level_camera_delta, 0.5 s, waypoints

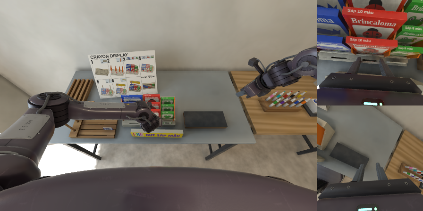R 397 484 386, 0 92 38, 83 -22 52, 34. L -40 698 336, -1 88 47, 100 1 0, 54. Base. Head 0 57. Camera 774, 0 84 54, 100 0 0

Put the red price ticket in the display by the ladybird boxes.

R500500500 L500505502500500500495 B500500500
